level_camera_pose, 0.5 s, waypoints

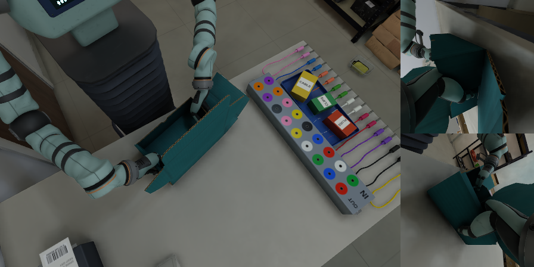R -128 666 125, 26 95 -15, 70 -8 71, 8, tips 14 30 105, 19 51 104, 5 51 104. L 27 674 288, 55 69 -47, 70 -7 71, 0, tips 13 -34 104, 17 -44 104, 5 -43 106. Base. Camera 697, 0 94 34, 100 0 0
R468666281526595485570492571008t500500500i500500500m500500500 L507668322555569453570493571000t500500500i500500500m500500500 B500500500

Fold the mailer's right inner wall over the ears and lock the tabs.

R467670281547585478568480570000t501514496i498486494m499488493 L507669322557566450570493571000t504470483i499517490m499511493
